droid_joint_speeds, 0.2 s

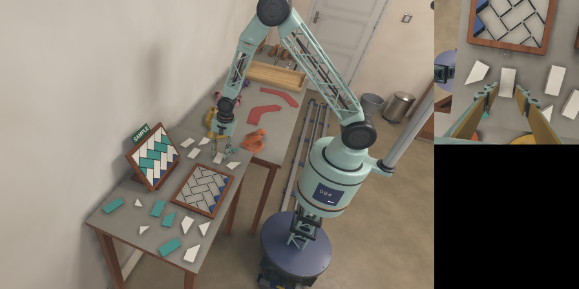R joints 84 44 126 0 10 -86, 94 -608 37, 0 0 -100, 3 -100 0, 52. Torso joints 227. Base. Camera 1214 -274 1084, -73 -23 -65, -38 92 10

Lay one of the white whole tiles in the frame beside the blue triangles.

[0.00, 0.05, -0.01, 0.00, -0.03, 0.00, 0.71, 0.000, 0.000, 0.000, 0.00]
